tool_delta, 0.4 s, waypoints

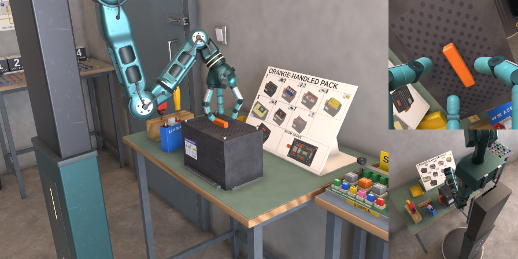R 62 431 1279, -1 100 -1, -89 0 45, 61, tips 0 -38 152, 34 19 152, -34 20 152. Base. Camera 630, -2 35 94, 100 7 0

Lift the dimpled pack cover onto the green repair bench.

R499500523500498500480t500506500i495497500m505497500 B500500499
